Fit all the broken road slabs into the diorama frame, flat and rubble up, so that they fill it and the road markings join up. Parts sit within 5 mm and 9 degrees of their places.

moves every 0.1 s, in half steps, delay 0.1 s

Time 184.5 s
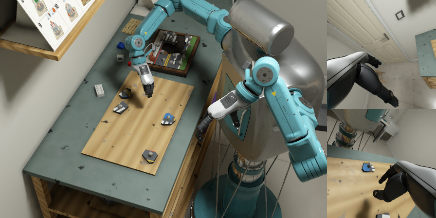C546 R488855604500600500543500410012t515527624i515566625m506543574e515781677 L542749464500600500593500537096t515512623i521394624m504394625e602753441

R501498370500470500500e416494397
R504500371498470501500e428502391
R508500371498470501500e440504382
R511500372498470501500
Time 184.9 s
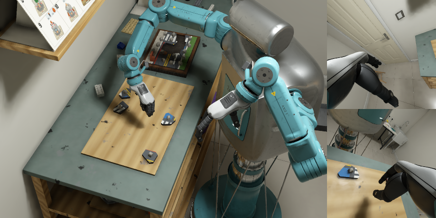C546 R489855576500600501562501422012t515527624i515566625m506543574e498781653 L542749464500600500593500537096t515512623i521394624m504394625e602753441

R514502373498470501500
R516506376499472498500
R516520390500474500500
R516538410498478501500
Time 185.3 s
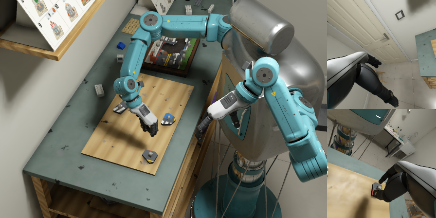C546 R492857550500600501577500437012t515527624i515566625m506543574e492785625 L542749464500600500593500537096t515512623i521394624m504394625e602753441

R511544444498486501500
R505538475
R501522493
hold
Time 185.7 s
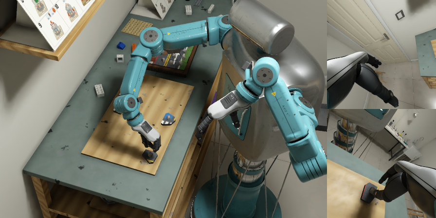C546 R494865542500600500581500442012t515527624i515566625m506543574e493791615 L542749464500600500593500537096t515512623i521394624m504394625e602753441

hold
R498500501
R498502501
R498514501
R497528499500498500500t500499500
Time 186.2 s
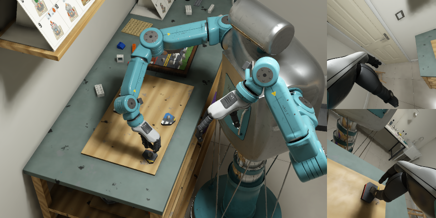C546 R493866542500600500581500442012t515527624i515566625m506543574e494792615 L542749464500600500593500537096t515512623i521394624m504394625e602753441

R500532500t500501500i500499500
R500526500
R500518500t500501500
R500512500i500499500m500500499
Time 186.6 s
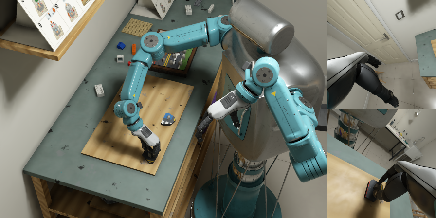C546 R493872542500600500582500442011t515528624i515566625m506543574e494795613 L542749464500600500593500537096t515512623i521394624m504394625e602753441

Rt500503500i500496500m500500501
R500502500m500500501
Rt500503500i500496500
Rt500503500i500495500
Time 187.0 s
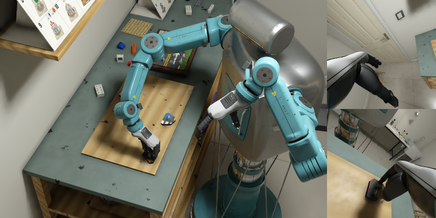C546 R493872542500600500582500442007t515531624i515562625m506543574e495796613 L542749464500600500593500537096t515512623i521394624m504394625e602753441

Rt500503500
Rt500503500i501495500
Rt499500500i500498499m500500499
R500496500t500500499
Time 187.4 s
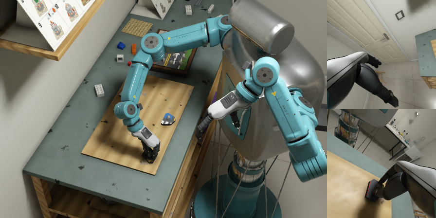C546 R493872542500600500582500442004t515532624i516559626m506543574e495796613 L542749464500600500593500537096t515512623i521394624m504394625e602753441

R500478500m500500498
R499456503t501501500
R495428516500496500500
R490412537500490500500m500500499
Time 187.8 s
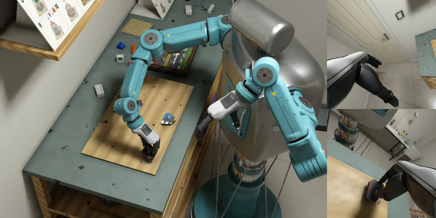C546 R493863544500600500582500443005t515531624i516559625m507544573e493790616 L542749464500600500593500537096t515512623i521394624m504394625e602753441

R481426571500482500500
R477452601500474500500
R476478617502470499500
R479494622502468499500e507486573
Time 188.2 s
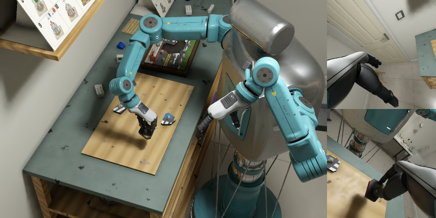C546 R488852563499600500591501458005t516531624i516559625m507544572e493783631 L542749464500600500593500537096t515512623i521394624m504394625e602753441

R483500625502468499500e512488573
R486502627502468499500e516492573
R489502628502470499500e521494573
R492502629502470499500t500502499e524494571
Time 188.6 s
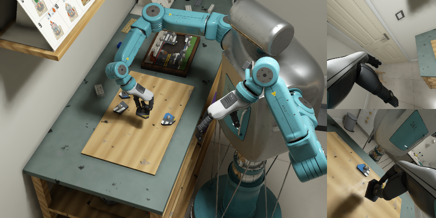C546 R485852590499600500598501479005t516531624i516559625m507544572e496781647 L542749464500600500593500537096t515512623i521394624m504394625e602753441

R495502627502468499500
R498502628502468499500
R501502629502468499500
R505502629502468499500
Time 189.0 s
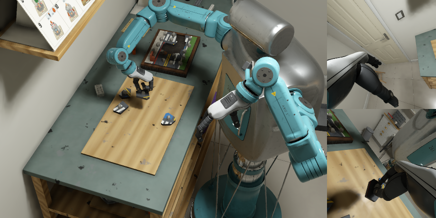C546 R485851617499600499600501502004t516532624i516559625m507544572e503780663 L542749464500600500593500537096t515512623i521394624m504394625e602753441

R509502629502468499500
R512502629502468499500
R516502628502468499500
R517502627503468501500
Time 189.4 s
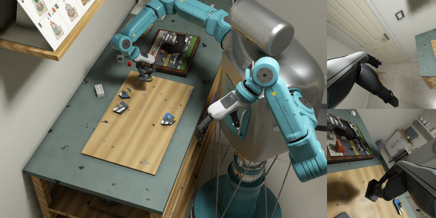C546 R488852644500600499597501525004t516532624i516559625m507544572e515780677 L542749464500600500593500537096t515512623i521394624m504394625e602753441

R522502627503466501500
R526502626502464499500
R530502625502464499500
R534500624503464501500
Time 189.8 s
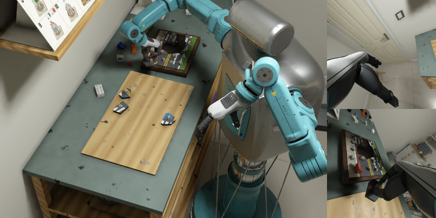C546 R493852671500600499587501549004t516532624i516559625m507544572e530782688 L542749464500600500593500537096t515512623i521394624m504394625e602753441

R538500623503464501500
R541502621502462499500
R547504618502460499500
R552504615503460501500
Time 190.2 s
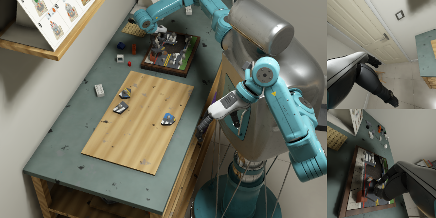C546 R502852696500600499571501571004t516532624i516559625m507544572e550783696 L542749464500600500593500537096t515512623i521394624m504394625e602753441

R552514602503464501500
R544528583502468499500
R528538553502478499500
R514536526503490501500
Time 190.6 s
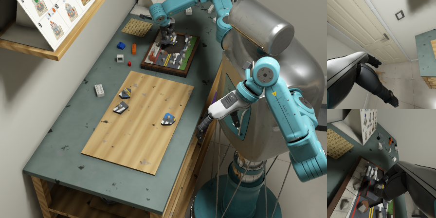C546 R511857713500600499553501585004t516532624i516559625m507544572e564781698 L542749464500600500593500537096t515512623i521394624m504394625e602753441

R506522511503496501500
hold
hold
hold
R502518499498500501500
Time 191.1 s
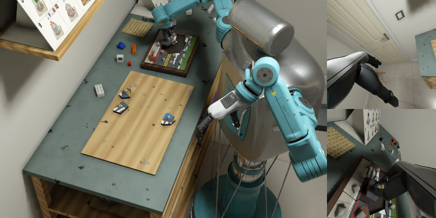C546 R512860715500600500552500586004t516532624i516559625m507544572e564781698 L542749464500600500593500537096t515512623i521394624m504394625e602753441

R502534499496500500500
R501532502496500500500
R501522502
R500516500
